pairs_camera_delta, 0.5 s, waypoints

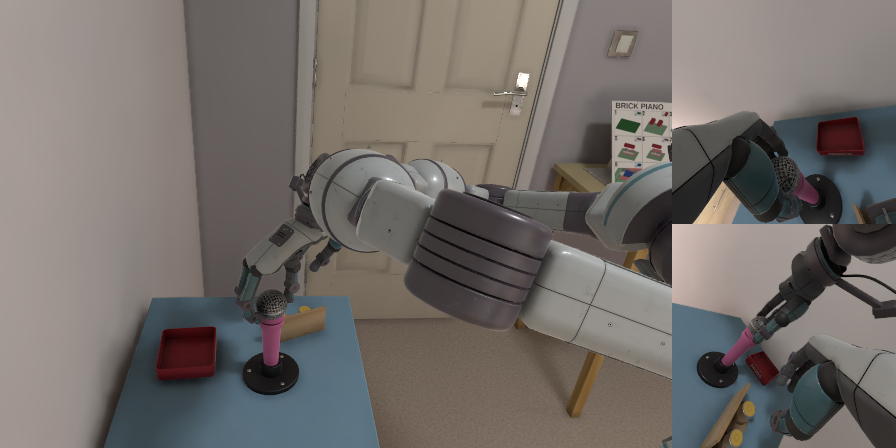R -67 85 1110, -44 77 46, -78 -7 -62, 39, tips 21 28 153, 33 88 155, 9 88 154. L -121 145 970, -7 88 47, 74 -28 61, 60, tips 22 -17 153, 30 -98 155, 6 -97 154. Camera 781, 6 -87 -48

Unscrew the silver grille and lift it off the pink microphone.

R: position x=+0 y=+0 z=+0 rotation rx=+0.1 ry=+0.1 rz=+0.0 grip=-1 thumb thumb_x=+0 thumb_y=+0 thumb_z=+0 index index_x=+0 index_y=+0 index_z=+0 middle middle_x=+0 middle_y=+0 middle_z=+0 | L: position x=+2 y=-1 z=+1 rotation rx=-3.2 ry=+54.4 rz=+29.6 grip=-1 thumb thumb_x=-1 thumb_y=-1 thumb_z=+0 index index_x=+0 index_y=+0 index_z=+0 middle middle_x=+0 middle_y=+0 middle_z=+0
